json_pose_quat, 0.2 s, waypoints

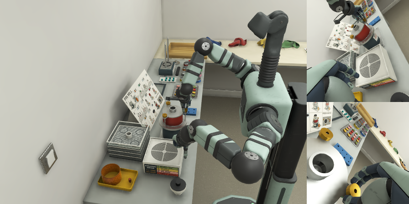R 417 -230 215, -1 0 -100, -18 -98 1, 23, tips 14 22 104, 21 56 105, 6 59 105, -9 36 47. L 389 198 293, 0 0 -100, -49 87 0, 41, tips 13 -2 104, 12 -76 106, 5 -37 63, -8 -34 56. Base. Camera 304 1048 1118, 19 -81 -55, -98 -20 -5
{"right": {"position": [0.417, -0.230, 0.215], "rotation": [0.003, 0.996, -0.090, -0.004], "gripper": 0.023, "thumb": [0.014, 0.022, 0.104], "index": [0.021, 0.056, 0.105], "middle": [0.006, 0.059, 0.105], "ring": [-0.009, 0.036, 0.047]}, "left": {"position": [0.389, 0.198, 0.293], "rotation": [0.001, 0.253, -0.968, 0.001], "gripper": 0.041, "thumb": [0.013, -0.002, 0.104], "index": [0.012, -0.076, 0.106], "middle": [0.005, -0.037, 0.063], "ring": [-0.008, -0.034, 0.056]}, "base": [0.000, 0.000, 0.000]}

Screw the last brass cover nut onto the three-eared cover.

{"right": {"position": [0.417, -0.228, 0.216], "rotation": [0.004, 0.989, 0.148, -0.004], "gripper": 0.035, "thumb": [0.013, 0.016, 0.104], "index": [0.020, 0.063, 0.105], "middle": [0.006, 0.065, 0.105], "ring": [-0.009, 0.035, 0.050]}, "left": {"index": [0.013, -0.075, 0.106], "ring": [-0.008, -0.034, 0.055]}}
